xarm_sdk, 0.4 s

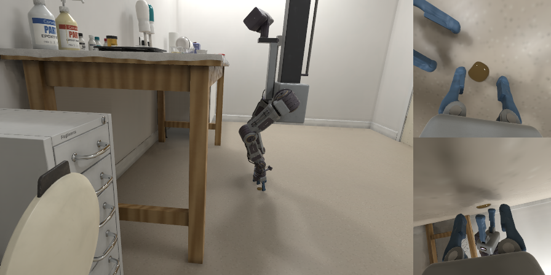R 97 -67 29, 2 82 -57, -100 3 0, 60. L 99 20 30, -15 -23 -96, -39 91 -16, 56. Base. Camera 342 1509 765, 8 -96 -28, -100 -9 3
right.set_servo_cartesian([97.4, -67.5, 28.6, -180.0, 54.9, -91.6])
right.set_gripper_position(704)
left.set_servo_cartesian([98.9, 20.0, 29.9, -170.6, -13.4, -158.8])
left.set_gripper_position(659)
base.move(0.0, 0.0, 0.0)

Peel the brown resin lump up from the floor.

right.set_servo_cartesian([97.3, -67.4, 28.6, -180.0, 55.1, -91.6])
left.set_servo_cartesian([99.4, 13.7, 29.3, -176.7, -3.7, -174.4])
